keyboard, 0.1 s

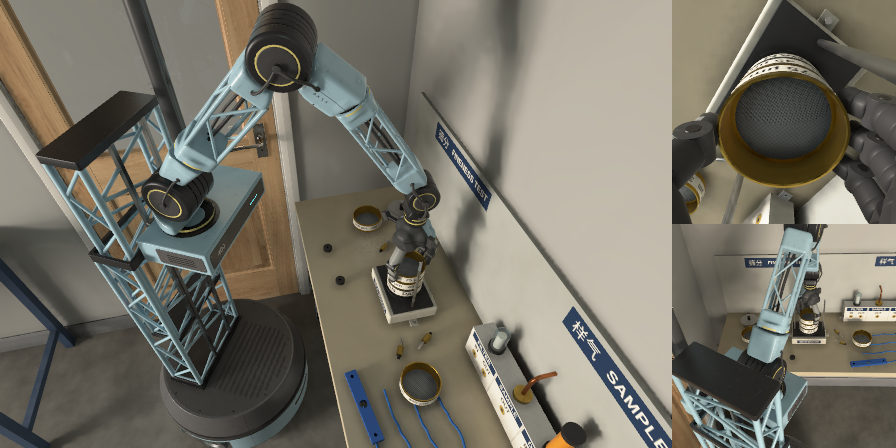R 188 940 762, 0 100 0, 72 0 70, 98, tips 0 -62 176, 30 51 178, 0 59 178, -30 51 178. Base. Camera 1093, -1 71 70, 100 2 0

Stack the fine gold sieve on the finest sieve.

> z3 thumb 0 -3 0 index 0 3 0 middle 0 2 -1 ring 0 2 -1
